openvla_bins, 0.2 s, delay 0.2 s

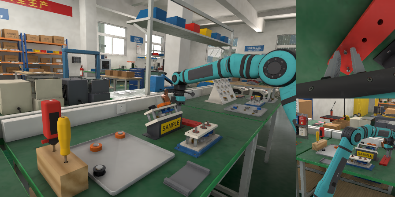R 185 98 1113, -4 98 19, 14 19 -97, 23. Camera 340, 4 -98 -19

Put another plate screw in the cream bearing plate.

128 128 128 128 128 128 53
